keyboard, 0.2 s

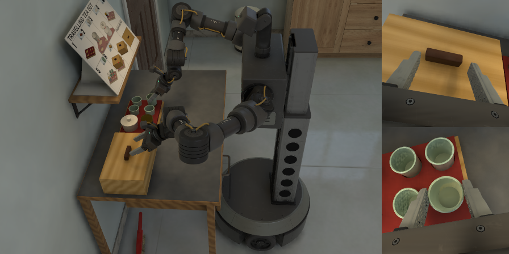R -279 1243 1581, -64 77 6, 9 0 100, 51. L -307 1169 1156, -82 57 8, 10 0 100, 72. Base. Camera 2083, -4 68 73, 100 6 0

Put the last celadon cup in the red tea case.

R> a1 f5 x3
